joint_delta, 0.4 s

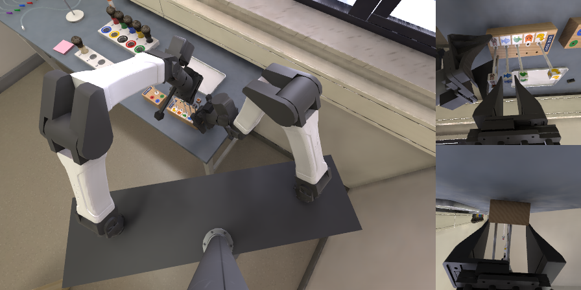R joints 36 37 135 -55 80 -5, 424 -4 45, 60 65 -45, -74 68 0, 69. L joints 35 33 85 37 87 -7, 449 27 140, 32 -29 -90, 67 75 0, 23. Camera 11 -10 741, 38 -6 -92, -17 -99 0

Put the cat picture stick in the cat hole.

R500500500500500500490 L514497444554505508500
